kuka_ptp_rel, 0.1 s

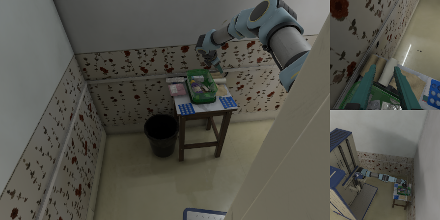R joints 91 80 35 59 -92 55 -55, 240 -900 592, -41 -46 -79, -56 81 -18, 38. Torso joints 516. Camera 394 72 1185, 12 -71 -69, -99 -13 -4

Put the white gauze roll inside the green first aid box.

PTP_REL {A1 -0.33, A2 1.19, A3 0.05, A4 -2.15, A5 1.39, A6 1.12, A7 0.99}
